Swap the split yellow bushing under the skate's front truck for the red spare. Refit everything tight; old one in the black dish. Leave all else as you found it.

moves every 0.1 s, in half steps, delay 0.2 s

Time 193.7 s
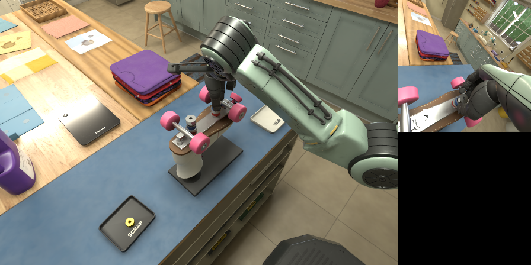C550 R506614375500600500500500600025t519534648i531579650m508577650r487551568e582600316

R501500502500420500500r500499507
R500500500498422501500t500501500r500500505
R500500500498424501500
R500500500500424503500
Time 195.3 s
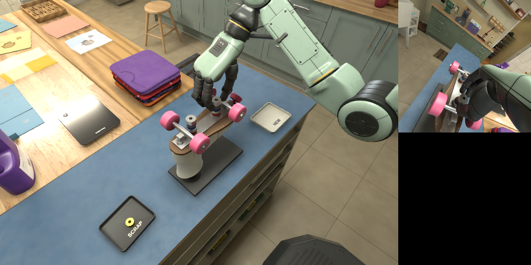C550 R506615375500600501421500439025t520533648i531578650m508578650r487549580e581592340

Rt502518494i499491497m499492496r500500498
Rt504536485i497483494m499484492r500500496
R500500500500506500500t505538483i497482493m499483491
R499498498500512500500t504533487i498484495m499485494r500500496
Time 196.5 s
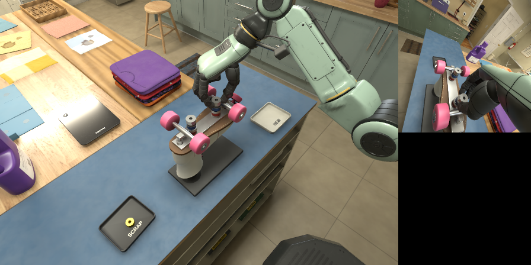C550 R507615375500600499400500499017t518538648i531573649m508574649r487550570e591601327

R498500501502556499500t506521494i498492498m500489496r500501498
R498500501501554502500t507516495i499494498m500491496
R498500501500554500500t507519494i499494498
R498500501502554499500t507516495i499495498m500492497
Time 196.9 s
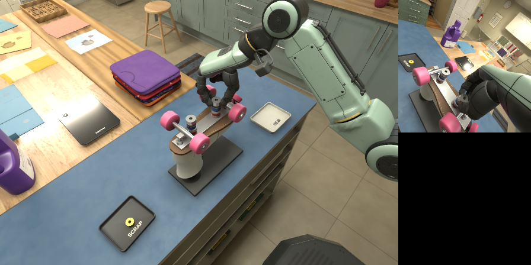C550 R506615374500600500411500545016t516538648i531572649m508574649r487551567e593603320

R500500503502554499500t508519495i498493498
R500498503500554500500t508521493i498492497m500490496
R500500503500556500500t509522493m499489495
R500500503502554499500
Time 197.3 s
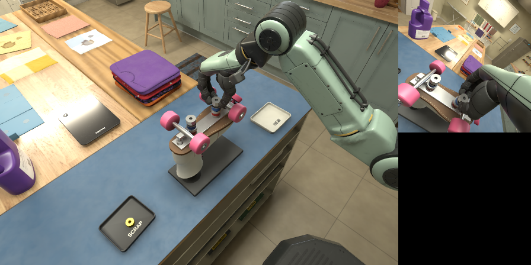C550 R506615374499600500436500577016t516538648i531572649m508574649r487551567e591603316

R501498502500540497500
R501498502499528498500t511522492
R503500503500522500500
R503498503500518500500
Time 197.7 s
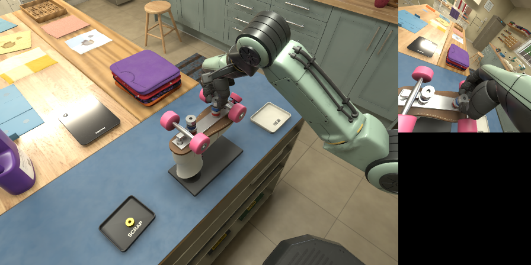C550 R506615374500600500466500594015t515539647i531571649m508574649r487551567e587602315

R503498503499518498500
R501500504499522498500t510521493i497491497
R501500504500534497500
R501500502500494500500
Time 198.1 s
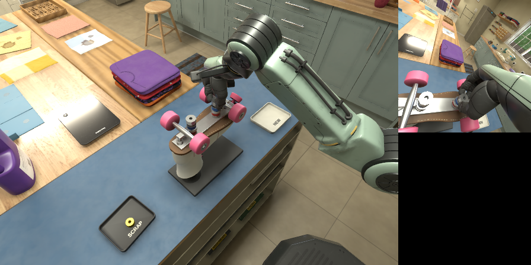C550 R506615374499600500478500598015t517539647i532572649m508574649r487551567e585601315

hold
hold
hold
hold
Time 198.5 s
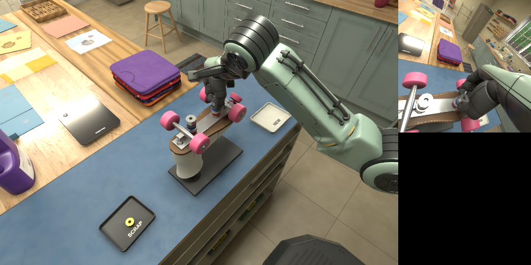C550 R506615374499600500479500598015t519538648i531572649m507573649r487551567e585601315

Rt506516495i498493497m500493497
Rt502505499i499498499m500498499
Rt500499500i500501500m500501500
hold
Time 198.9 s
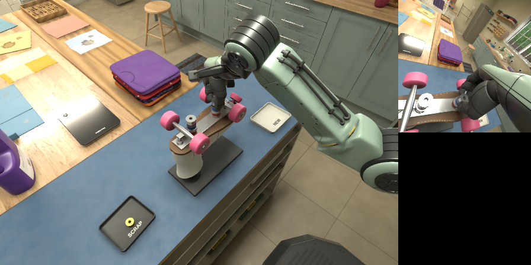C550 R506615374499600500479500598016t519538648i531572649m507573649r487551567e585601315

Rt501500500i500501500m500501500
Rt501500500i500501500m500501500
Rt501498500i500503500m500504500
Rt501495500i500506500m500505500r500499504
Rt501494500i499507500m500505500r500497507
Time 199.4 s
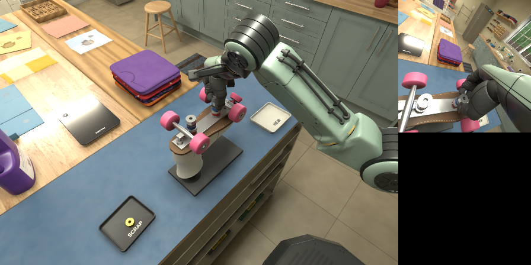C550 R506615375499600500479500598021t518535648i531575649m507576649r487551567e585601315

Rt501497501i500505501m501503501r500497508
R500496500i500502501m501502501r500498507
R502480499r500500506
R503460497501500502500t500498500i500501500m500503500
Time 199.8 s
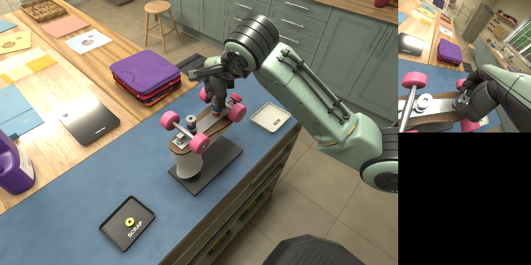C550 R506614375499600500479500598032t519530649i531582650m508581650r487548575e585601316

R509440492505500509500t500495500i500505500m500506500
R518428487511500517500t500491500i500509500m500509500r500500501
R527426483515500521500t500489500i500511500m500510500
R529430481515500521500t500489500i500511500m500511500
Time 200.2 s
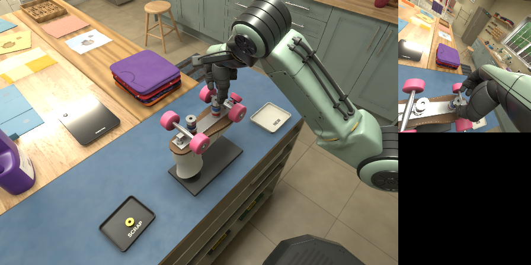C550 R507604374494600503480496598039t519527649i531585650m508585650r487548579e583600316

R524444485513500518500t500489500i500510500m500510500
R515464490507500512500m500507500
R506484498504500505500
hold
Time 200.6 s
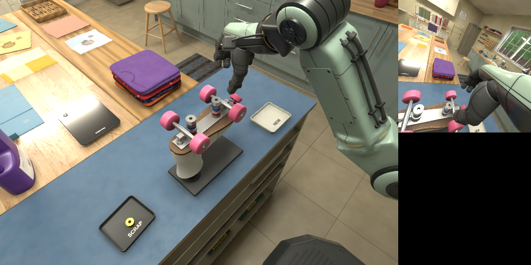C550 R513589370479597514481482597067t519513649i531599650m508599650r487548580e589603312

hold
hold
hold
hold
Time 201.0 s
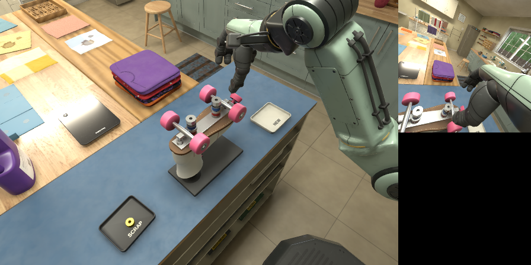C550 R513589370478597515481481596069t519512649i531600650m508600650r487548580e589603312

hold
hold
hold
hold
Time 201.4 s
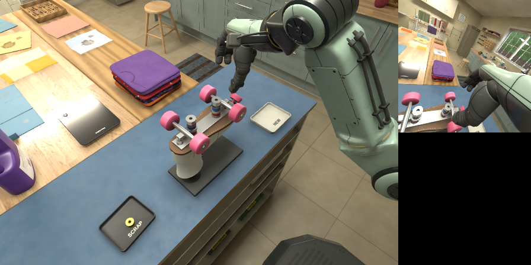C550 R513589370479597515481481596069t519512649i531600650m508600650r487548580e589603312

hold
hold
hold
hold
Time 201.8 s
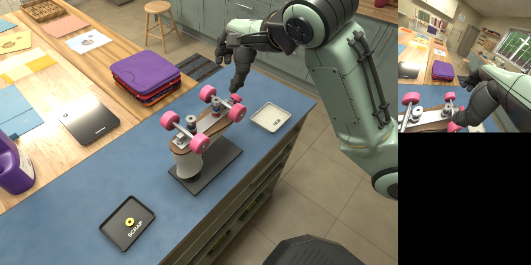C550 R513589370479597515481481596069t519512649i531600650m508600650r487548580e589603312

done
